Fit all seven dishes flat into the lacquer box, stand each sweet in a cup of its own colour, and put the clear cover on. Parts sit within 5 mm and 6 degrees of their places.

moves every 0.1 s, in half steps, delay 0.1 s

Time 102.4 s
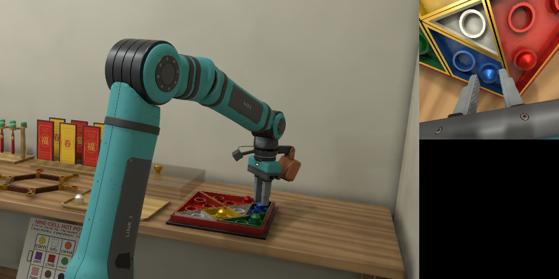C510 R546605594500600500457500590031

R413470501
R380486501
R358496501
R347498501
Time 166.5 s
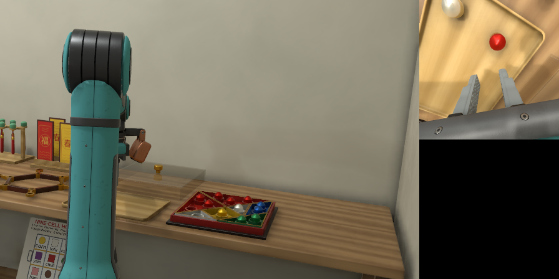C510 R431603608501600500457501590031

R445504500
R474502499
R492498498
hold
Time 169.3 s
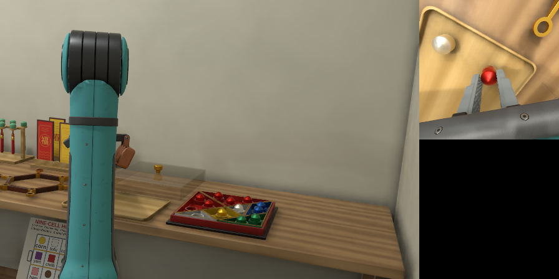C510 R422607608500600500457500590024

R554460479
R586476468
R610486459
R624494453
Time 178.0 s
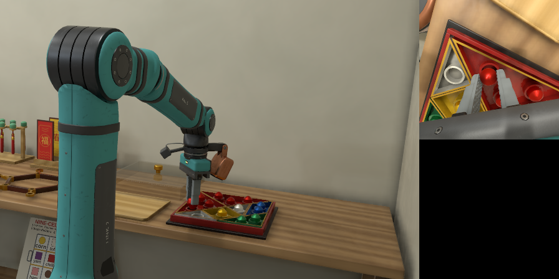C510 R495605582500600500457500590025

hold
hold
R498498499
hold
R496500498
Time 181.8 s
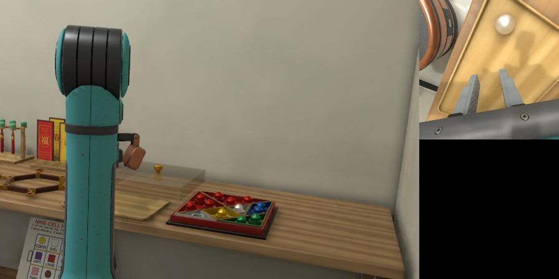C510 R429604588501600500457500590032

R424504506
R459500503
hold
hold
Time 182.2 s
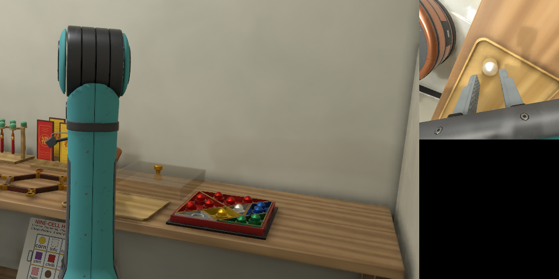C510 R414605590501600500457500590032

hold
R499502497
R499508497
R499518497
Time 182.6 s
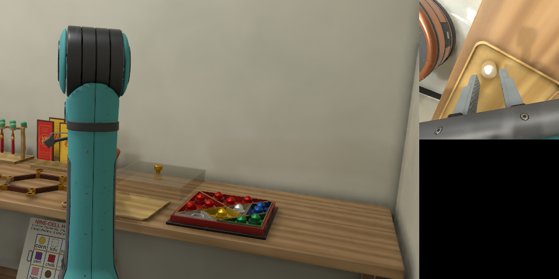C510 R413605590500600500457500590032

R501524498
R501522498
R501516498500500500497
R501508498500500500496
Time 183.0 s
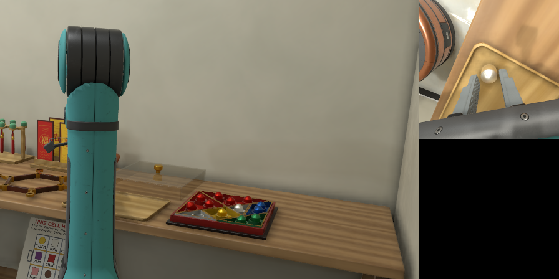C510 R413609590500600500457500590032

R501502498500500500497
hold
R499498497502500501497
hold
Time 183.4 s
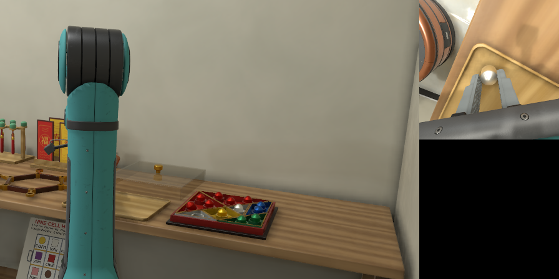C510 R413610590500600500457500590025

R499496497
R501482498
R504464497
R516444494
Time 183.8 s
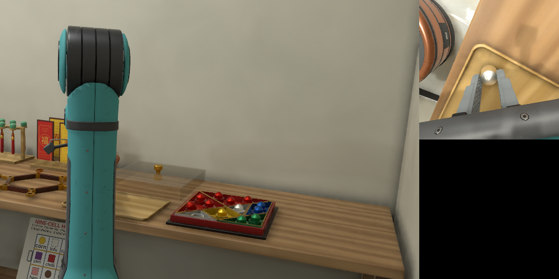C510 R413609590500600500457500590024

R534436489
R567448481
R600468472
R628488463
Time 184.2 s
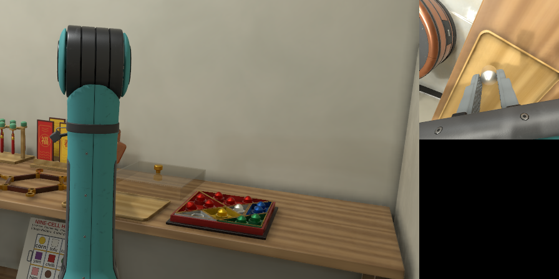C510 R420600588499600501457499590024

R645496460
R654498460
R657498459
R657498457
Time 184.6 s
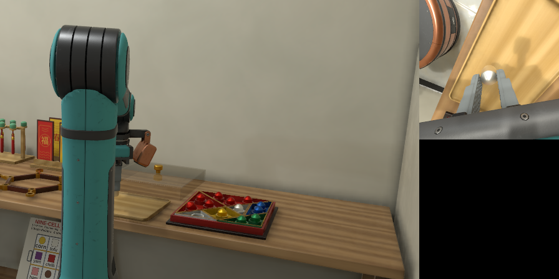C510 R443599583499600500457499590024

R657498457
R657498457
R657498459
R655498458
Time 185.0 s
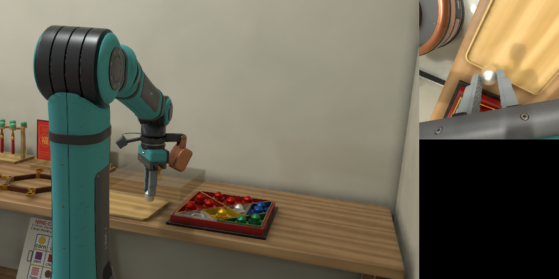C510 R469599576498600501457499590024

R652500459
R634508464
R611518471
R574522480
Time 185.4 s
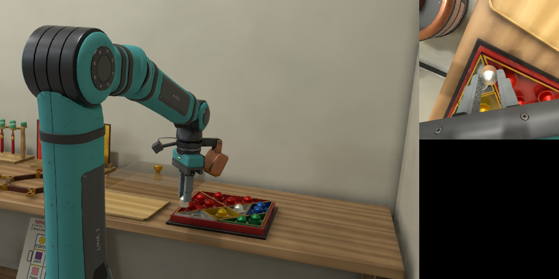C510 R493600570498600501457499590024

R541522488
R516514494
R504506497499500497500
R501500498
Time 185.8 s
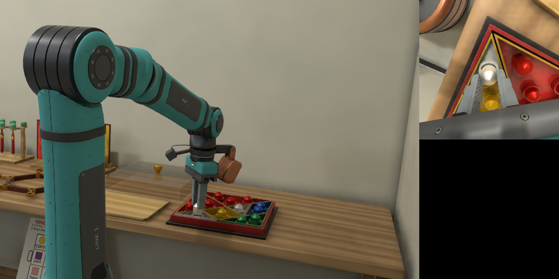C510 R500603568499600501457499590024

hold
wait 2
R498502499
R498506499
R499510497
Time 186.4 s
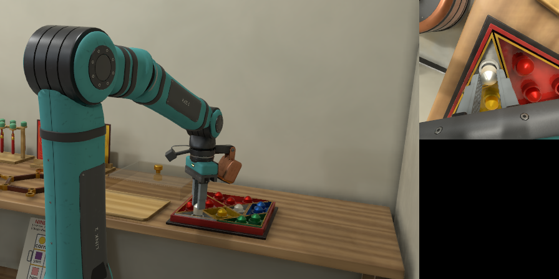C510 R500603568500600500457500590024

R501510498
R501512498
R500512500
R498512499
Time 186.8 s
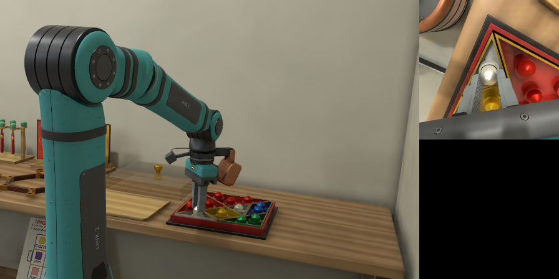C510 R500605568500600500457500590024

R499510497
R499506497
R499504497
hold
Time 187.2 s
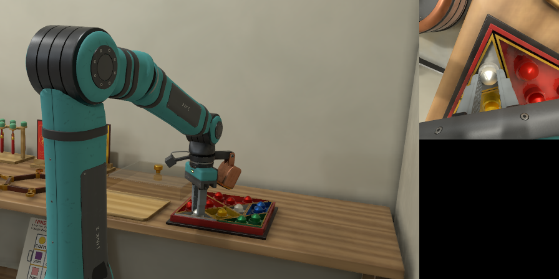C510 R500608568500600500457500590024

hold
R500500500500500500507
hold
hold
R499498497
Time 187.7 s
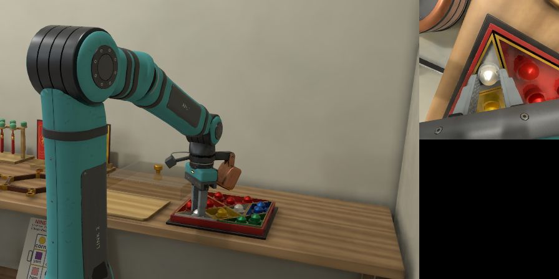C510 R500608568500600500457500590031

R499494497
R499486497
R498472499
R497456501501498498500
R497454507503496495500
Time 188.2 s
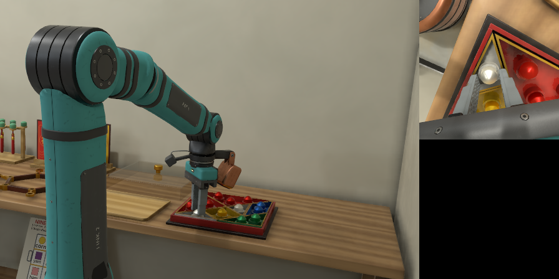C510 R500606568500600500457500590031

R494462517506490487500
R490476531512484479500
R483486543517478470500
R479492552520476467500
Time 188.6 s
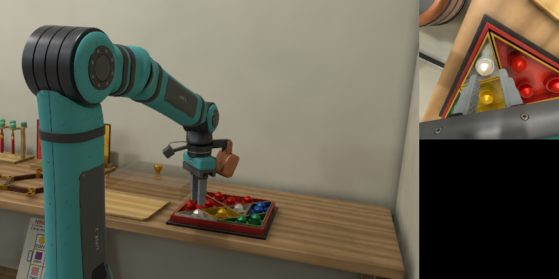C510 R500600570506600503453500588031

R478496554522474466500
R482498548520478472500
R485500536516482480500
R490500520511490488500
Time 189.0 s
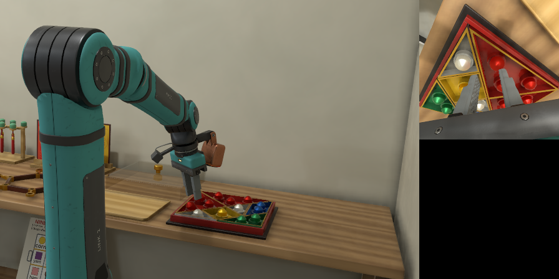C510 R496599579522596516441500581031

hold
hold
hold
R500510500
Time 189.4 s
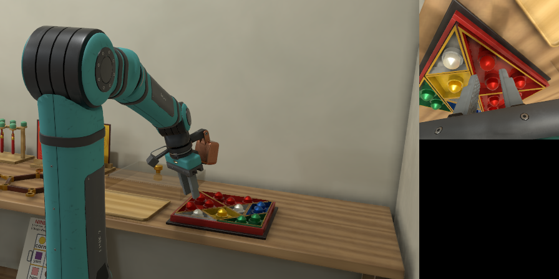C510 R495600582527594521438500578031

R500520500
R500530500
R500532497
R500526497
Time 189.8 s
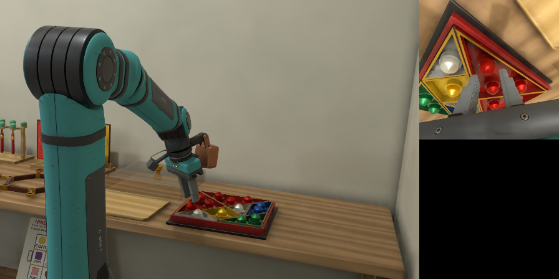C510 R495603582527594521438500578031

R500518497
hold
hold
hold
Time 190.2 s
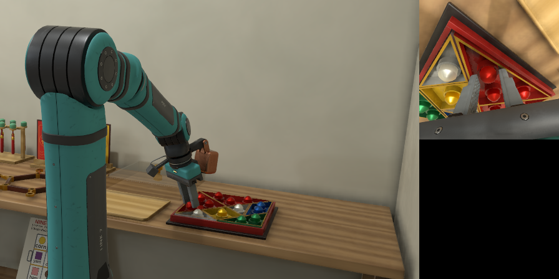C510 R495607582527594521438500578031

R498498499500500500497
R498500499500500500496
hold
R500500497501500498497
hold
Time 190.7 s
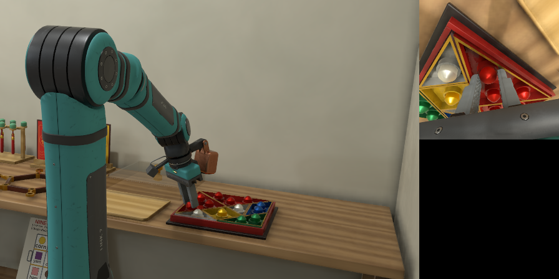C510 R495607582527594521438500578027

R500498497500500500497
hold
hold
hold
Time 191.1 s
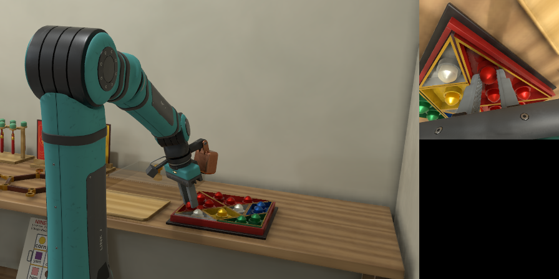C510 R495607582527594522438500578025

R501494498
R501490498
R501482498
R500478497
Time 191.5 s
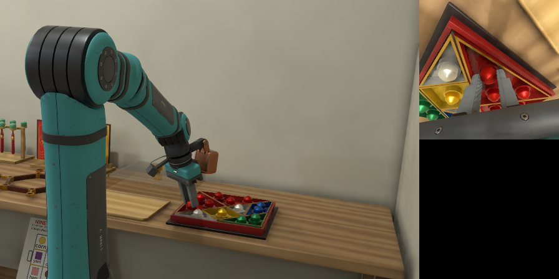C510 R495606582527594521438500578025

R498480499496500505500
R500484500490500513500
R502492501481500523500
R504496501475500531500
